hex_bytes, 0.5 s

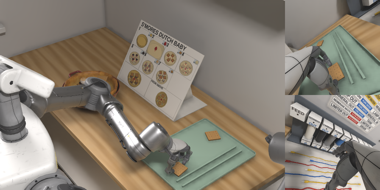R 437 927 850, 0 100 0, 97 0 24, 104, tips 9 -10 133, 25 112 135, 7 113 135, -11 113 131. L 116 1149 1192, 0 100 0, -72 0 -70, 27, tips 14 -20 124, 17 -79 123, 7 -47 75, -11 -44 66. Base. Camera 1163, -1 57 82, 100 1 0

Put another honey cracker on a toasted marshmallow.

8008008008008008000008008008008008008008008008008008008007F58036C8800800800E218008008008008008008007FF7F18007F37EB800800800
